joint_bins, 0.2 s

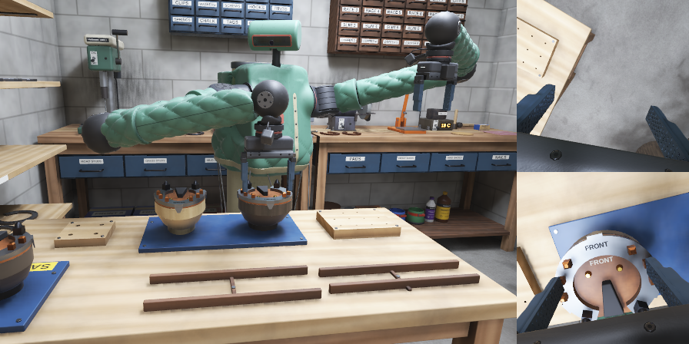R joints 73 61 -64 112 -94 103 65, 711 -361 952, 1 0 -100, -28 -96 0, 99. L joints 111 41 -92 104 -72 98 -117, 733 148 1142, 0 0 -100, 0 100 0, 110. Torso joints 569. Base. Camera 1479 -758 1198, -87 42 -24, 43 90 2

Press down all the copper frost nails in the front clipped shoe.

128 128 128 128 128 128 128 230 128 128 128 128 128 128 128 255 128 128 128 128
